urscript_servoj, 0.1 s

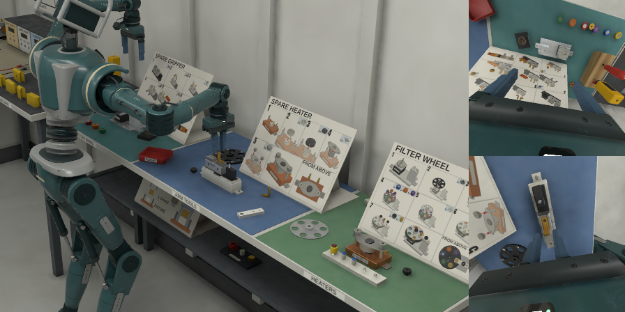R joints 104 96 -102 114 -91 92 107, 327 -467 134, -1 -1 -100, -100 -1 1, 24. L joints 126 43 -98 109 -60 97 -114, 384 162 318, 0 0 -100, 0 100 0, 110. Torso joints 445. Base. Camera -1152 -2327 1193, 58 70 -42, 77 -64 1
servoj([1.8068, 1.6777, -1.7821, 1.9906, -1.5901, 1.6120, 1.8735]) # right
rq_move(200) # right
servoj([2.1923, 0.7492, -1.7096, 1.8993, -1.0498, 1.6983, -1.9892]) # left
rq_move(0) # left
set_torso([0.445])
set_base([0.000, 0.000, 0.0000])

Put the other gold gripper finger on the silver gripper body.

servoj([1.8263, 1.6733, -1.7383, 1.9869, -1.5650, 1.6713, 1.8742]) # right
set_base([0.000, 0.000, 0.0001])
